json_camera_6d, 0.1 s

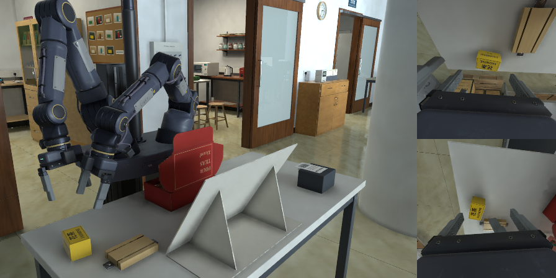R -403 146 932, 21 97 12, 54 -21 81, 108. L -333 162 891, -30 96 2, 67 22 -71, 108. Base. Camera 538, 1 -97 -26
{"right": {"position": [-0.403, 0.146, 0.932], "rotation": [-0.812, 0.106, 0.574, 0.545, -0.214, 0.811], "gripper": 0.108}, "left": {"position": [-0.333, 0.162, 0.891], "rotation": [0.677, 0.198, 0.709, 0.674, 0.220, -0.705], "gripper": 0.108}, "base": [0.000, 0.000, 0.000]}

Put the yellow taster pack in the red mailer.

{"right": {"position": [-0.403, 0.146, 0.931], "rotation": [-0.812, 0.106, 0.573, 0.544, -0.215, 0.811], "gripper": 0.108}, "left": {"position": [-0.357, 0.191, 0.873], "rotation": [0.718, 0.244, 0.652, 0.616, 0.213, -0.758], "gripper": 0.108}, "base": [0.000, 0.000, 0.000]}
